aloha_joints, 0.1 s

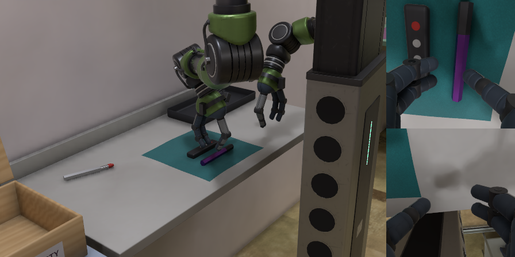R joints -8 -48 116 44 -62 88, 140 -145 69, 0 0 -100, -16 -99 0, 46, tips 0 -32 146, 12 31 146, -12 31 146. L joints -42 -13 93 22 -112 34, 230 34 44, 3 -4 -100, -99 17 -3, 28, tips 0 23 145, 12 -22 146, -12 -23 147. Torso joints 845. Base. Camera -427 1131 642, 50 -77 -40, -84 -53 -3
[-0.726, -0.222, 1.627, 0.384, -1.955, 0.589, 0.22, 0.000, 0.023, 0.145, 0.012, -0.022, 0.146, -0.012, -0.023, 0.147, -0.136, -0.835, 2.016, 0.766, -1.088, 1.533, 0.37, 0.000, -0.032, 0.146, 0.012, 0.031, 0.146, -0.012, 0.031, 0.146, 0.845, 0.000, 0.000, 0.000]

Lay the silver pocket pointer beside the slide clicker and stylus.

[-0.524, -0.263, 1.714, 0.209, -1.966, 0.292, 0.24, 0.000, 0.023, 0.145, 0.012, -0.023, 0.146, -0.012, -0.024, 0.147, -0.134, -0.835, 2.016, 0.766, -1.089, 1.532, 0.37, 0.000, -0.032, 0.146, 0.012, 0.031, 0.146, -0.012, 0.031, 0.146, 0.845, 0.000, 0.000, 0.000]
